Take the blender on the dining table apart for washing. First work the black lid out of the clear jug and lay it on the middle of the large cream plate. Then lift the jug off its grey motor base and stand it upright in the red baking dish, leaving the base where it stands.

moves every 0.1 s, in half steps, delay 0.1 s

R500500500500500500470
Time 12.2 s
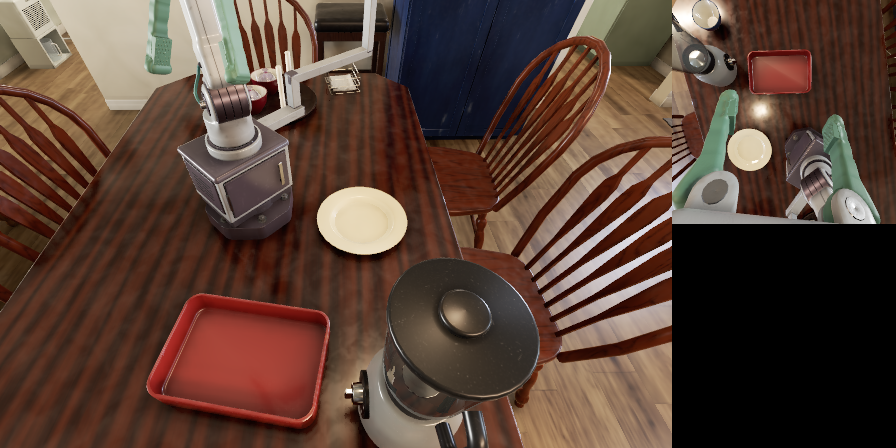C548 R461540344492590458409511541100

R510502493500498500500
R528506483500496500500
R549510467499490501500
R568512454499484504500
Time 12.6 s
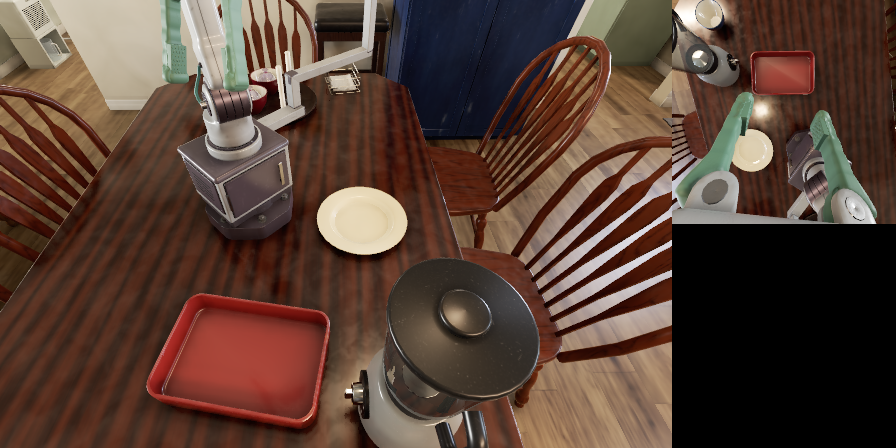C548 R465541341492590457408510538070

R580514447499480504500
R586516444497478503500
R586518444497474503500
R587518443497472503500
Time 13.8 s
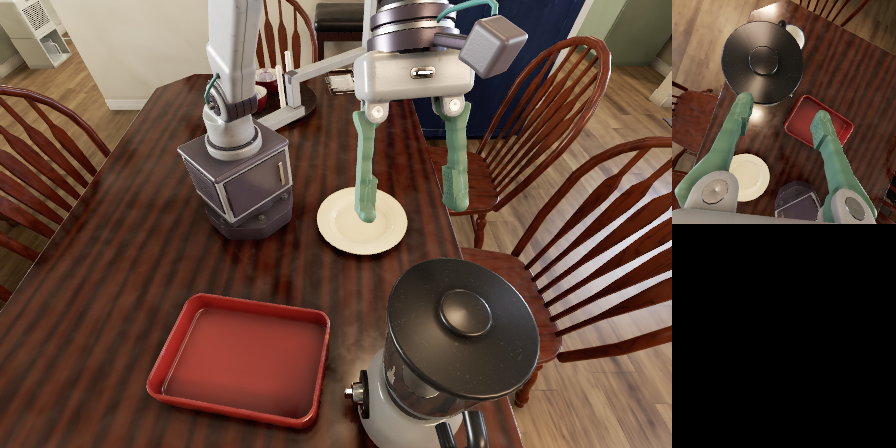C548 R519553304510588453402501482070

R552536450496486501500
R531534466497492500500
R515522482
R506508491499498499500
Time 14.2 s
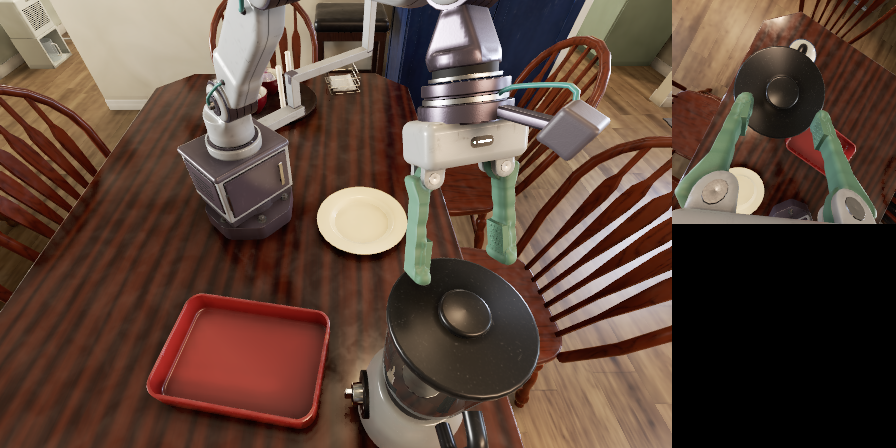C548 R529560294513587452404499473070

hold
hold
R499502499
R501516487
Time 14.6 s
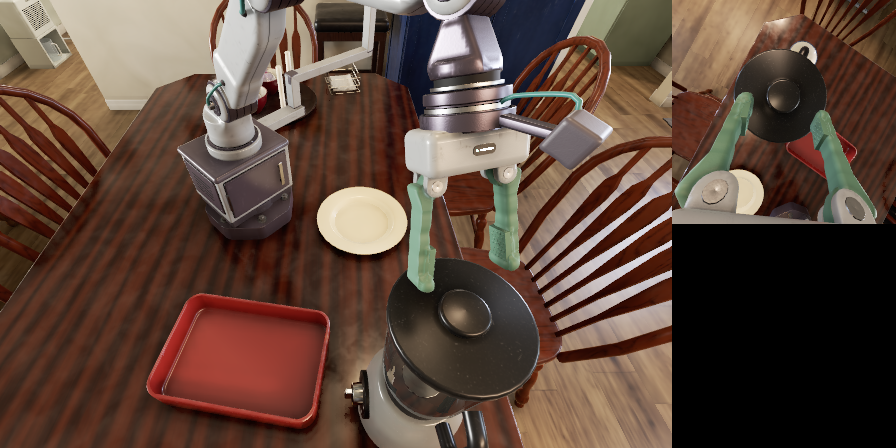C548 R529561294513587452404500473070

R504532476
R505540472
R507540473
R506532480
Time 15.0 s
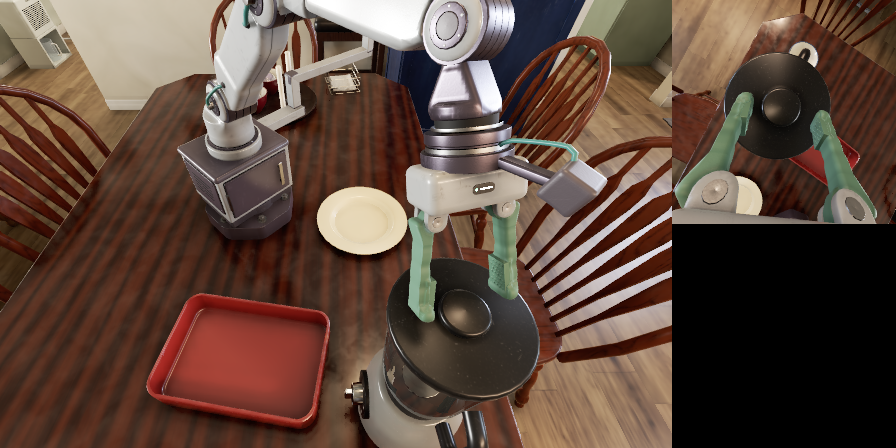C548 R530568289513587452404500473070

R503520489
R503510494
hold
hold
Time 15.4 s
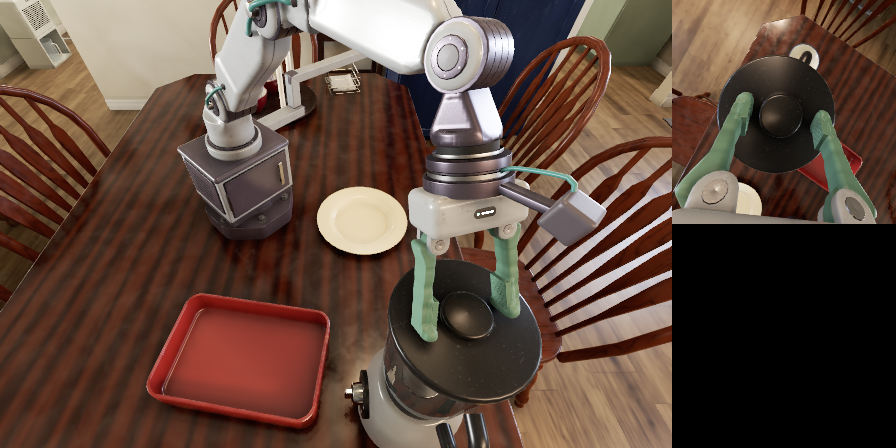C548 R531570287514586452404500473070

R500504500500500500490
R500500500500500500490
R501498499500500500490
R499498499501500501460
R500498500500500500460
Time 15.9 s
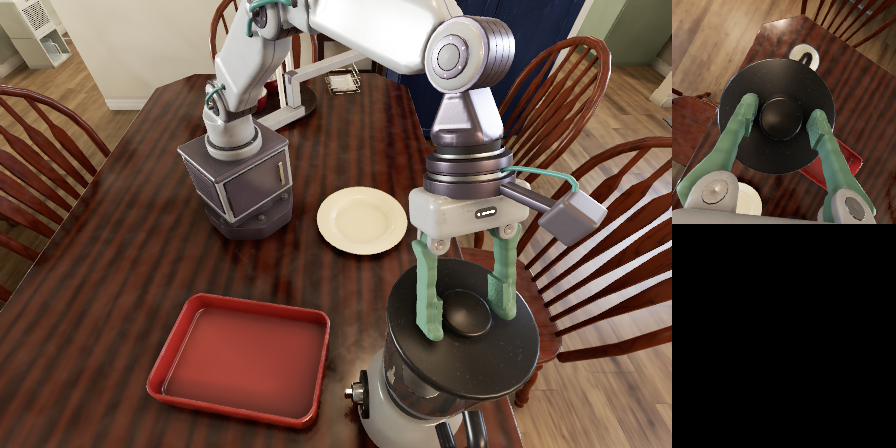C548 R531570286514586452404500473059

R500500500499500501460
R500498500499500504490
R500494500497500509490
R500490500496500513490
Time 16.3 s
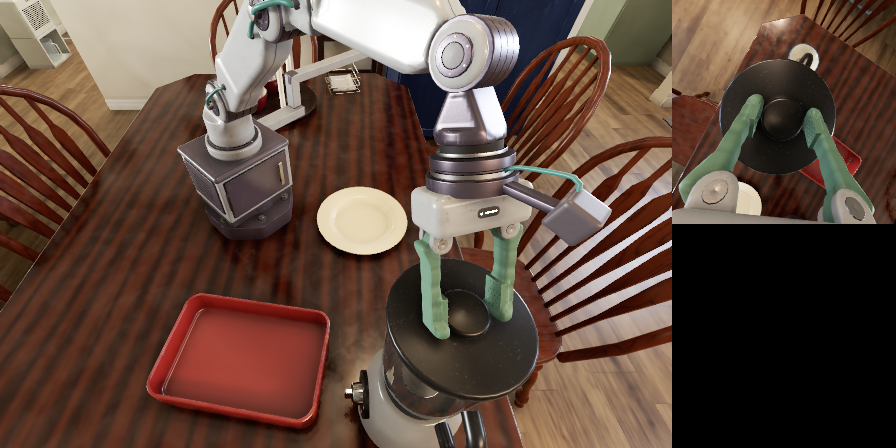C548 R531570287513587452404499473049

R503486500496500516500
R503480500496500513500
R501474501
R500474500501500496500
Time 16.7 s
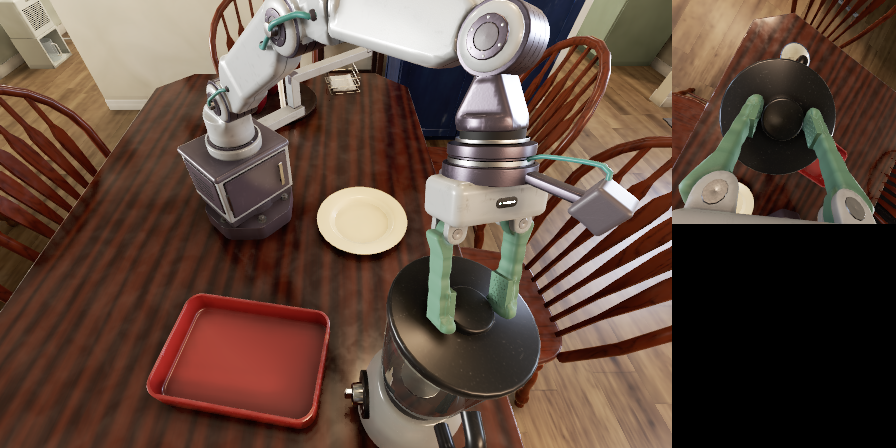C548 R532567286504586449404489473049

R499472499503500491500
R499482499501500493500
hold
hold
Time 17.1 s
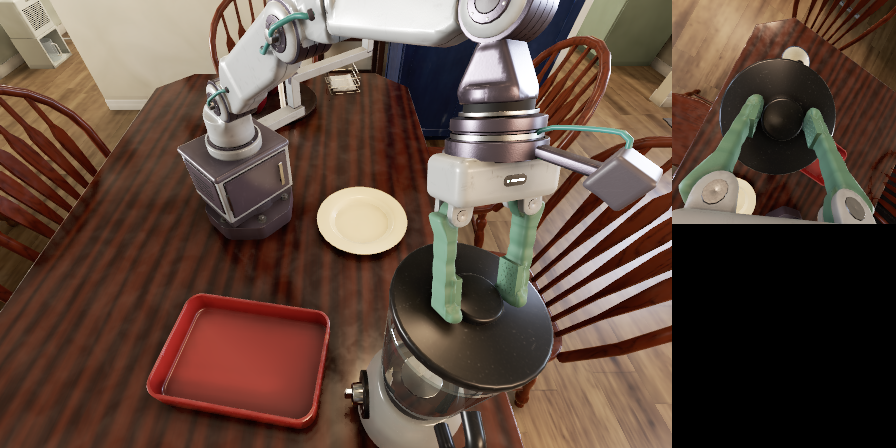C548 R531562286508586450404493473049

R506498523
R510496547
R515496571500498500500
R516496586
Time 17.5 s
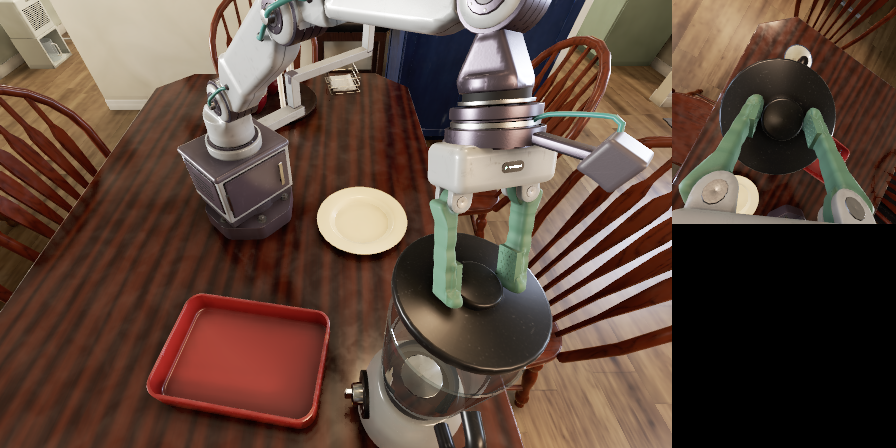C548 R533562291508586450404493473049

R518496599501498499500
R518502605501496499500
R512514605
R506524602503498500500
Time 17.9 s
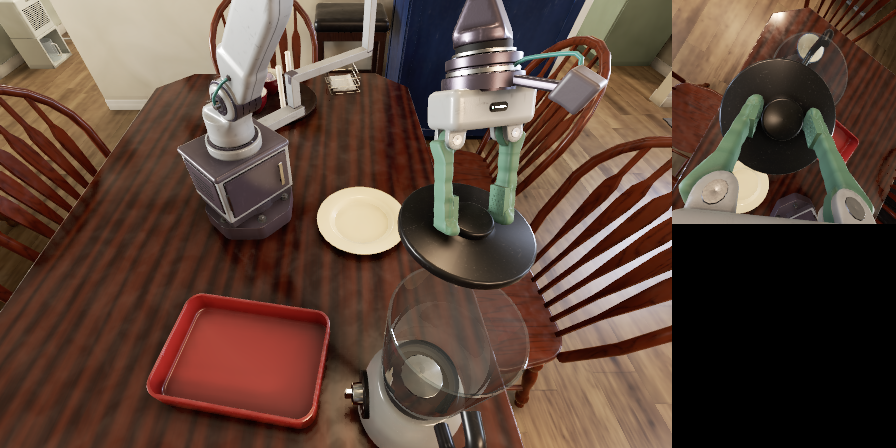C548 R537562312510586450405494471049

R501536599503496500500
R495546596501496499500
R491556592501496499500
R488560589503496500500
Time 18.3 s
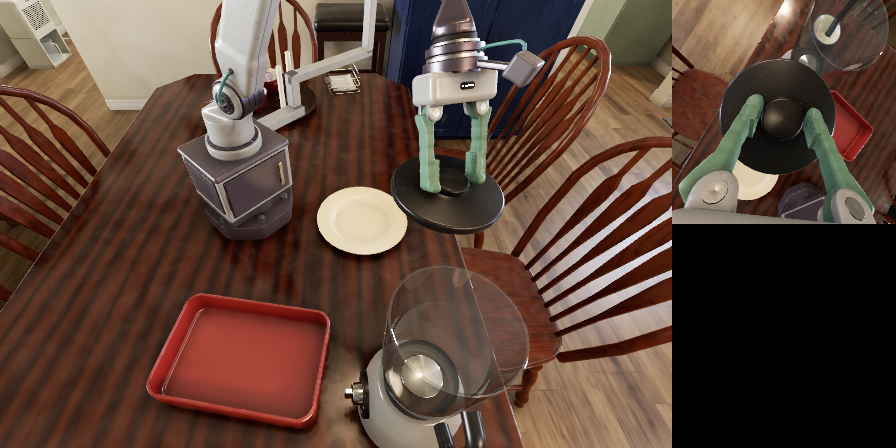C548 R537569334512586450405495468049

R485564584503496500500
R482568581501496499500
R481572577501496499500
R479574575503496500500
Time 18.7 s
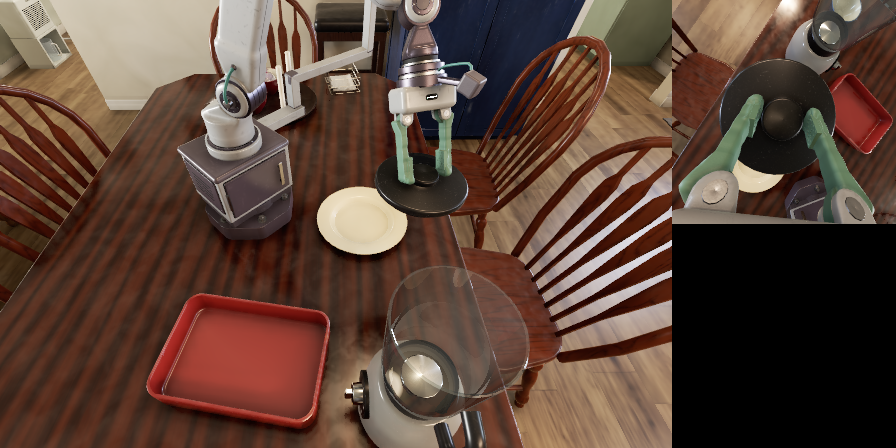C548 R535583352515586451406496465049

R479572569504496499500
R479570564
R479564558501498499500
R482558552501498499500
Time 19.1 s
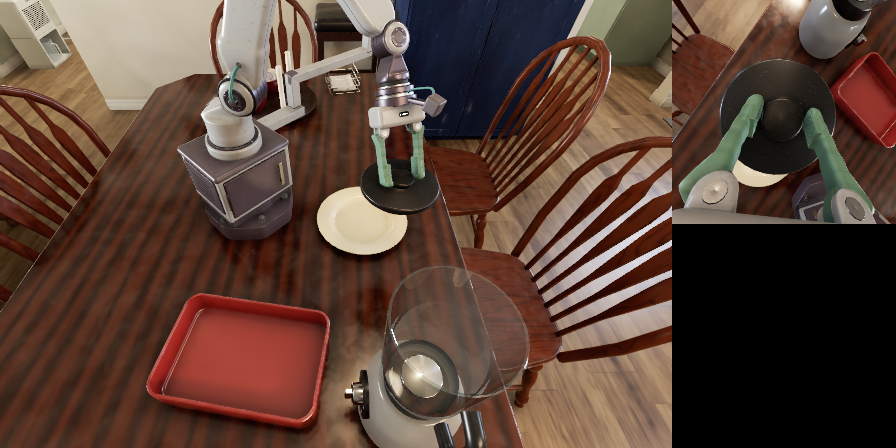C548 R530599368517586453407498462049

R483554548501498499500
R485550547501498499500
R485548544
R486548540501498501500
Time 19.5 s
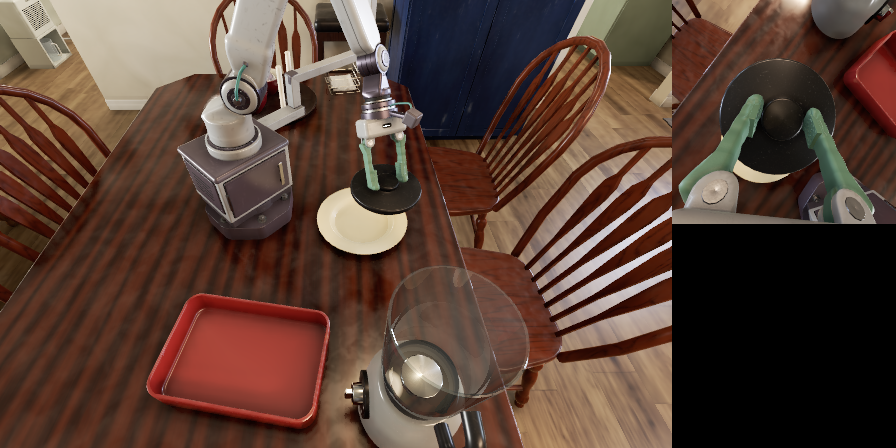C548 R527612379519586453408499460049

R486548540
R488548538501498499500
R489548537
R488550535501500499500
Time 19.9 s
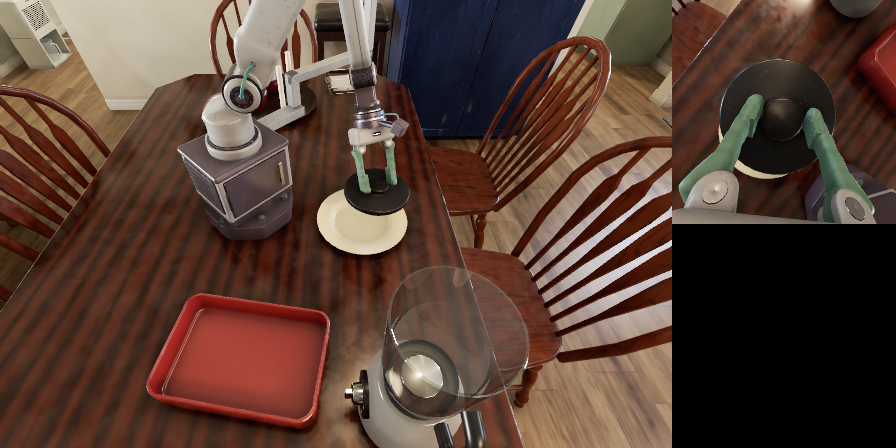C548 R524622388520586454409499459049

R488554533501500499500
R485556530
R479560524
R477562517501498499500
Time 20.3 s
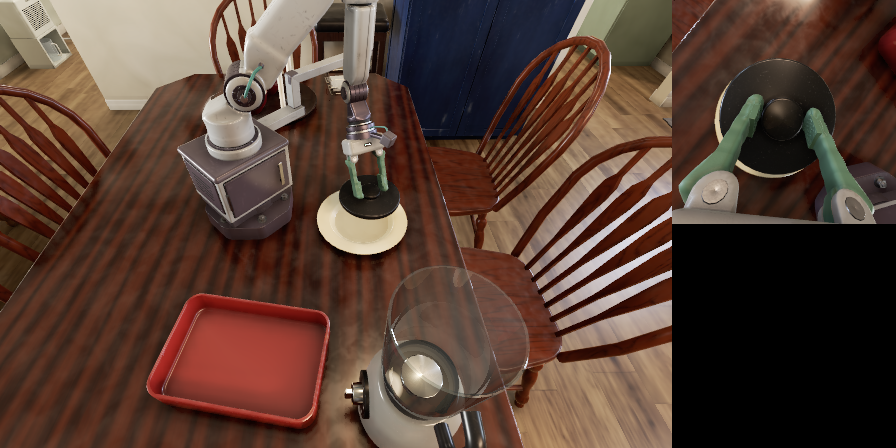C548 R521634395521586454409499458049

R482554510
R487544504
R494526500
hold
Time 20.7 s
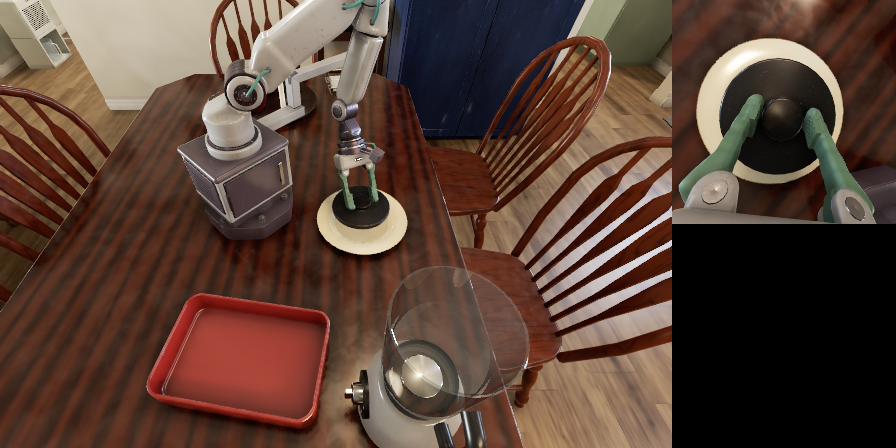C548 R518647398522586455410500457049

R499500499
hold
hold
R503512500
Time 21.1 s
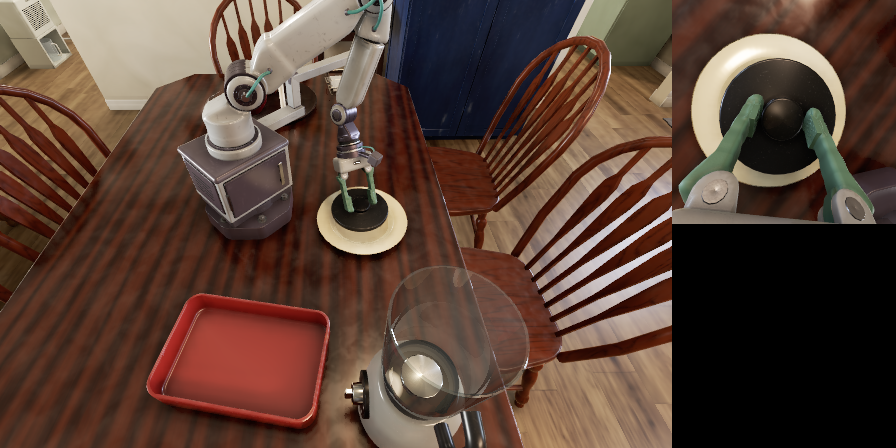C548 R517648398522587455410500457049

R507526499
R507528499
R504524501
R501520501
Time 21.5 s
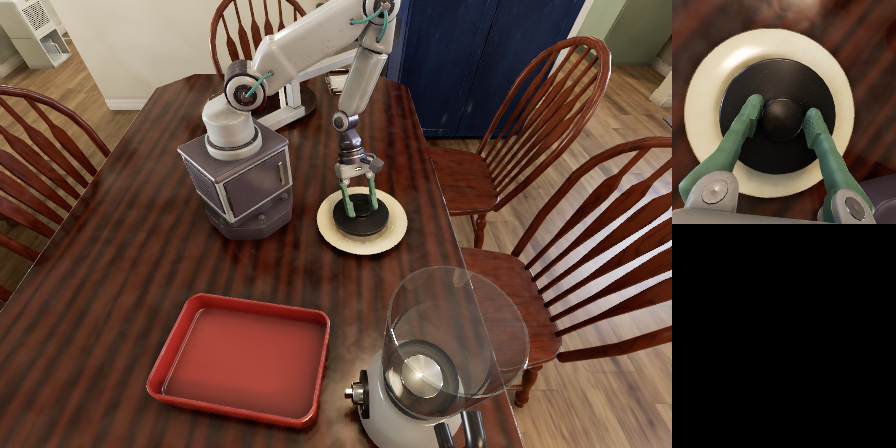C548 R518653397521587455409500458049

R500514500
hold
hold
R500500500
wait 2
R500504500
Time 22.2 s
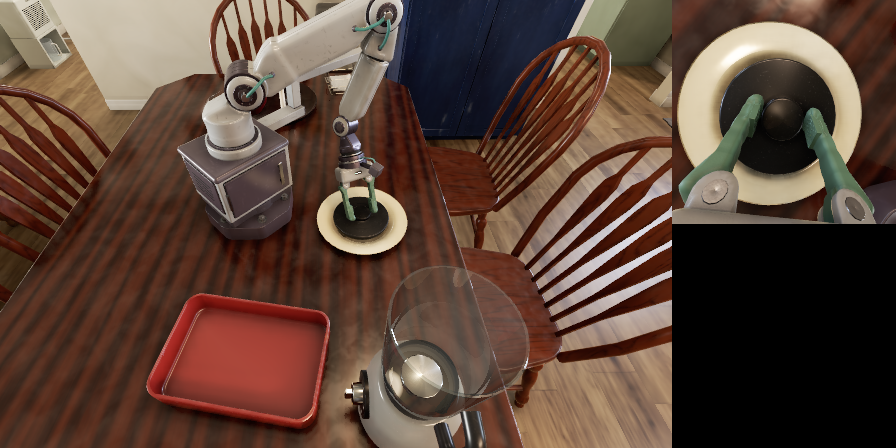C548 R518655397521587455410500457049

R500508500
R500498500
hold
hold
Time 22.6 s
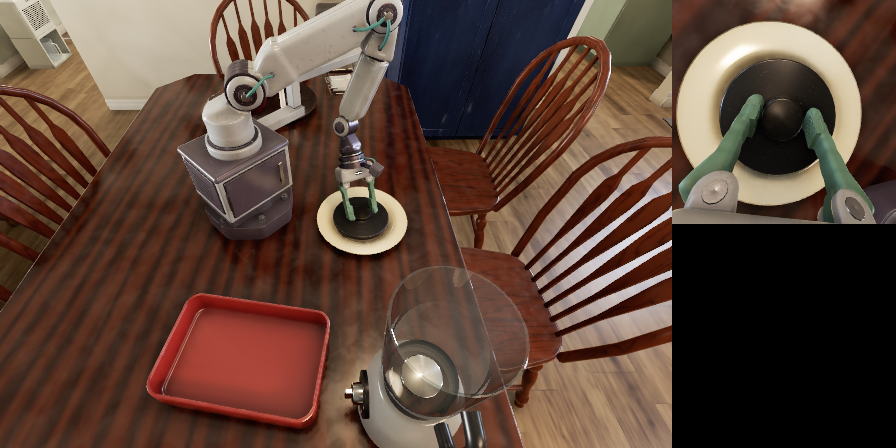C548 R518655397521587455410500457049

hold
hold
hold
R500500500500500500517
hold
